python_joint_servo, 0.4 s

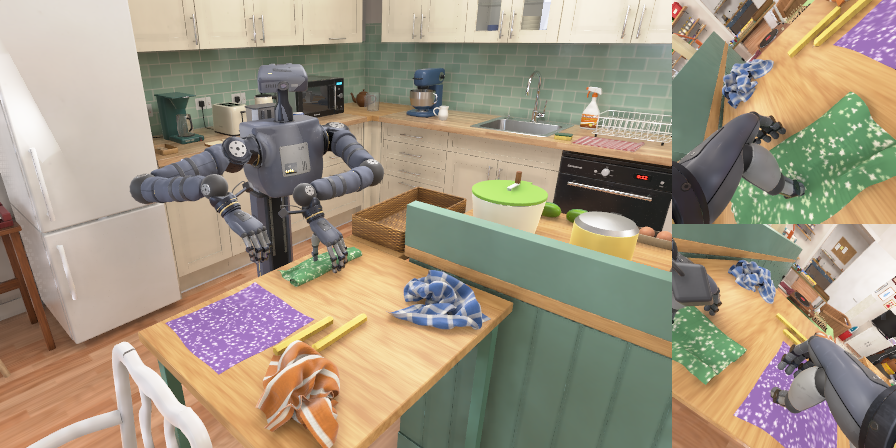R joints 35 80 -28 111 78 -56 10, 527 -377 112, 14 5 -99, 94 30 15, 29, tips 15 25 124, 21 69 125, 4 69 125, -13 69 122, -27 71 109. L joints 78 -10 -88 76 41 -92 92, 537 -159 20, 0 1 -100, -99 -13 0, 80, tips 15 1 125, 21 -94 125, 4 -94 125, -13 -95 121, -27 -93 107. Torso joints 640. Base. Camera 1550 -850 679, -74 54 -40, 59 81 -2
right.servo_j([0.616, 1.395, -0.483, 1.942, 1.361, -0.970, 0.182])
right.gripper.move(0.029)
right.move_thumb(0.015, 0.025, 0.124)
right.move_index(0.021, 0.069, 0.125)
right.move_middle(0.004, 0.069, 0.125)
right.move_ring(-0.013, 0.069, 0.122)
right.move_little(-0.027, 0.071, 0.109)
left.servo_j([1.368, -0.173, -1.544, 1.318, 0.711, -1.611, 1.597])
left.gripper.move(0.080)
left.move_thumb(0.015, 0.001, 0.125)
left.move_index(0.021, -0.094, 0.125)
left.move_middle(0.004, -0.094, 0.125)
left.move_ring(-0.013, -0.095, 0.121)
left.move_little(-0.027, -0.093, 0.107)
torso.move(0.640)
base.move(0.000, 0.000, 0.000)

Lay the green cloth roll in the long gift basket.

right.move_thumb(0.015, 0.024, 0.124)
right.move_middle(0.004, 0.070, 0.125)
right.move_ring(-0.013, 0.068, 0.122)
right.move_little(-0.028, 0.071, 0.109)
left.servo_j([1.362, -0.173, -1.548, 1.316, 0.706, -1.606, 1.600])
left.gripper.move(0.077)
left.move_thumb(0.015, -0.002, 0.125)
left.move_index(0.021, -0.090, 0.125)
left.move_middle(0.004, -0.090, 0.125)
left.move_ring(-0.013, -0.090, 0.121)
left.move_little(-0.027, -0.086, 0.108)
